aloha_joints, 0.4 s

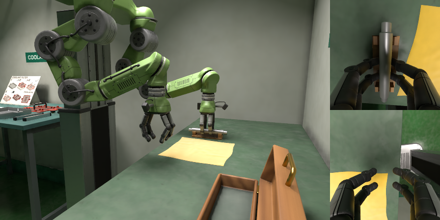R joints -12 -68 78 103 118 150 -44, 282 -154 76, 0 0 -100, -100 9 0, 34, tips 18 -25 146, 18 25 146, -18 25 146, -18 -25 146. L joints -6 -37 76 69 127 139 -138, 412 165 27, 0 0 -100, -1 -100 0, 17, tips 18 17 145, 18 -17 145, -18 -17 145, -18 17 145. Torso joints 725. Base. Camera 566 -895 311, -32 93 -17, 95 33 0
[-0.097, -0.650, 1.327, 1.211, 2.220, 2.417, -2.405, 0.14, 0.018, 0.017, 0.145, 0.018, -0.017, 0.145, -0.018, -0.017, 0.145, -0.018, 0.017, 0.145, -0.212, -1.179, 1.359, 1.804, 2.065, 2.616, -0.771, 0.27, 0.018, -0.025, 0.146, 0.018, 0.025, 0.146, -0.018, 0.025, 0.146, -0.018, -0.025, 0.146, 0.725, 0.000, 0.000, 0.000]

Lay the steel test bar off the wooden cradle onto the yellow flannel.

[-0.096, -0.662, 1.351, 1.209, 2.205, 2.437, -2.420, 0.02, 0.018, -0.006, 0.134, 0.018, 0.016, 0.128, -0.018, 0.014, 0.129, -0.018, -0.016, 0.128, -0.211, -1.178, 1.357, 1.806, 2.066, 2.614, -0.770, 0.27, 0.018, -0.024, 0.146, 0.018, 0.025, 0.146, -0.018, 0.025, 0.147, -0.018, -0.025, 0.146, 0.725, 0.000, 0.000, 0.000]
